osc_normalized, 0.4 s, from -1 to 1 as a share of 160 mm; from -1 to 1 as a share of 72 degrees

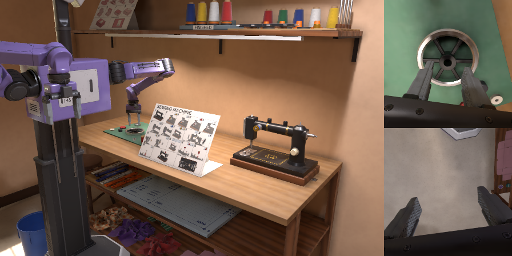R 368 -210 1154, 0 0 -100, 0 100 0, 94. L -148 535 876, 0 0 -100, -64 -77 0, 47. Base. Camera 1399 -762 1445, -61 74 -29, 77 64 1

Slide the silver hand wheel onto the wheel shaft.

[0.000, 0.000, 0.000, 0.000, 0.000, 0.000, -1.00, -0.003, 0.002, -0.064, 0.000, 0.000, 0.000, -0.01, 0.000, 0.000, 0.000]
